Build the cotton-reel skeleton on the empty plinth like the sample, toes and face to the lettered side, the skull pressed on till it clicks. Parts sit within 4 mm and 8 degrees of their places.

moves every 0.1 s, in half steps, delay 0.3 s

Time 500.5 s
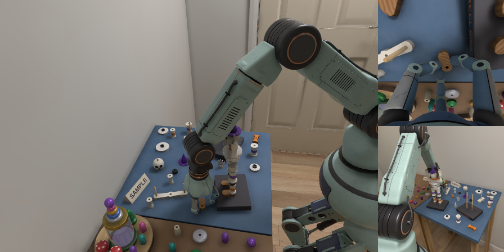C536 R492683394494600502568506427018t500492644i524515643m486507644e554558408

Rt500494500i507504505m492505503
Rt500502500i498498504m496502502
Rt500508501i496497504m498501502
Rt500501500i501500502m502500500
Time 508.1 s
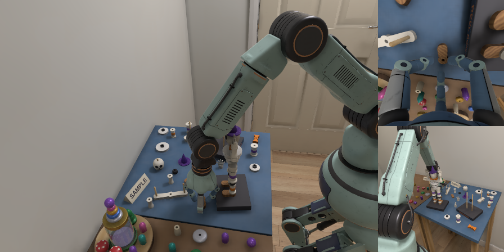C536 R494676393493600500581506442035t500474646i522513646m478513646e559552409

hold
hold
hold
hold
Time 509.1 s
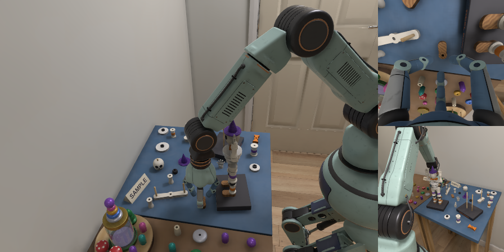C536 R495672394498600500583502445037t500473647i523513646m477513647e559552410

R502498502
R500498500500498498500
R500500500
hold
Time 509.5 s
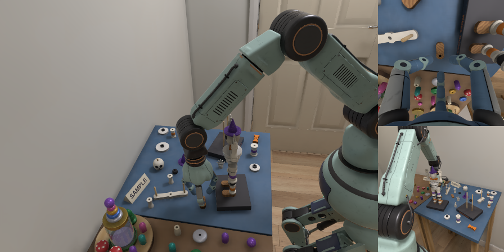C536 R495671395507600500586494449037t500473647i523513646m477513647e557554410

hold
hold
R500516500
R500532500
R500546500
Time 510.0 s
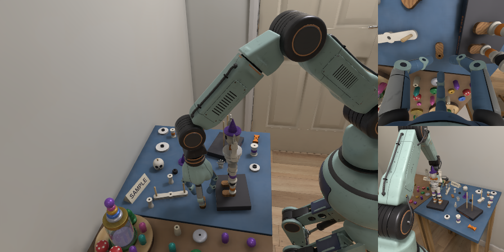C536 R495671395507600500586494449037t500473647i523513646m477513647e557554410

R500548500
R500540500
R498524500
R500510500
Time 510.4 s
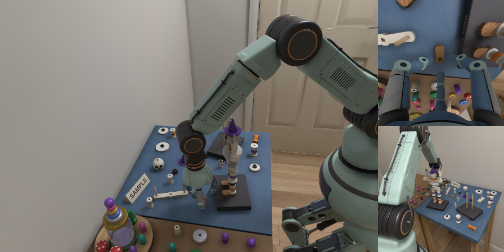C536 R495678395507600500586493449037t500473647i523513646m477513647e553558409

hold
Rt500498501
hold
Rt500504500i496498500m505498500
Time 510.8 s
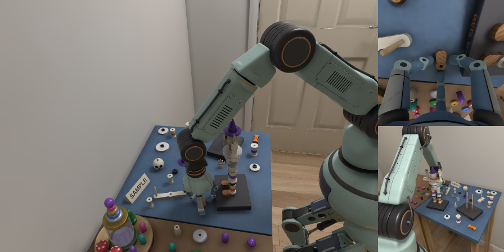C536 R495682395507600500586494449037t500474646i523513646m477513647e552559409

hold
Rt500504500i496498500m505498500
Rt500504500i496498500m505497500
Ri496498500m504497500
Rt500504500i496498500m505497500
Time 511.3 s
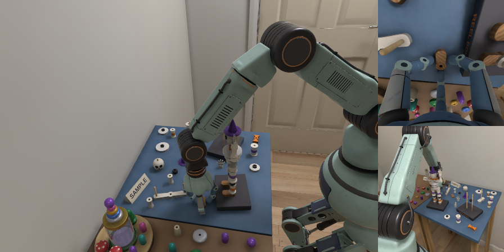C536 R495682395507600500586494449030t500477646i520512646m480512647e552559409

Rt500504501i496497500m505497500
Ri496497500m505497500
Rt500501500i498498499m503499499
Rt500503498i495496497m505497497
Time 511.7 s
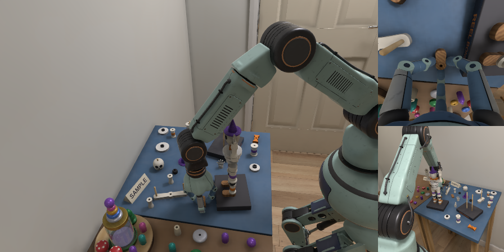C536 R495682395507600500586494449022t500480646i516510647m485509647e552559409

hold
Rt500506498i493496497m505497497
Ri494496498m504498499
hold
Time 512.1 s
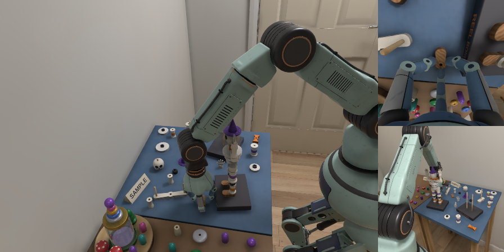C536 R495682395507600500586494449018t500481646i515509646m488507646e552559409

hold
R502496506500506500500i497495498m503496498
R505488516500512500500
R507474532500522500500
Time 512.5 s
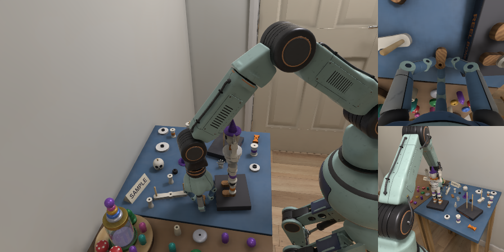C536 R495682395507600500586494449016t500481647i513509646m489507646e552559409

R512462542500530498500
R512456546500534498500
R514456549500536500500i497494498m502497499
R514456549500536500500
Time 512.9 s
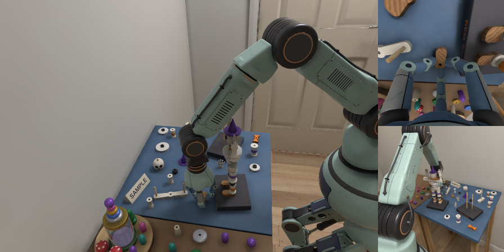C536 R497678400507600499579494439016t500481647i513509646m489506646e556555413

R512456550500536498500
R512456550500536498500
R512456550500536500500
R512456550500536500500
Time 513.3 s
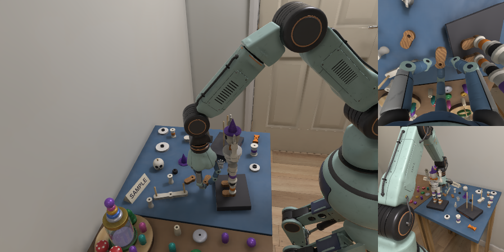C536 R500668410506600497559494420016t500481647i514508647m488506647e562548418

R512458550502536498500
R512462548502536498500
R512464548500536500500
R512466548500534500500
